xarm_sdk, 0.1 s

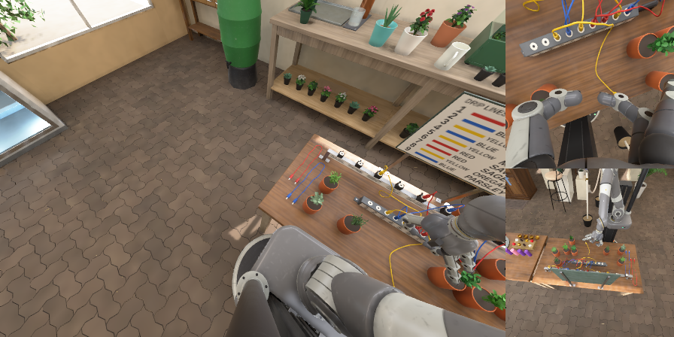R 391 -244 218, 9 -17 -98, -43 -90 12, 24, tips 0 -25 158, 30 124 157, 0 23 161, -30 124 157. Base. Head 35 61. Camera -6 194 858, 40 28 -87, 57 -82 0
arm.set_servo_cartesian([391.3, -244.0, 218.1, 173.1, -8.8, -24.3])
arm.set_gripper_position(135)
arm.move_thumb(0.0, -24.6, 158.2)
arm.move_index(30.3, 124.4, 157.2)
arm.move_middle(0.0, 23.0, 160.5)
arm.move_ring(-30.3, 124.2, 157.3)
base.move(0.0, 0.0, 0.0)
head.move(35.1, 60.8)

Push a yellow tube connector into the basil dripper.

arm.set_servo_cartesian([374.0, -256.7, 208.9, 172.4, -3.1, -18.7])
arm.set_gripper_position(136)
arm.move_thumb(0.0, -25.0, 158.4)
arm.move_index(30.3, 123.5, 157.8)
arm.move_middle(0.0, 23.8, 160.7)
arm.move_ring(-30.3, 124.4, 157.1)
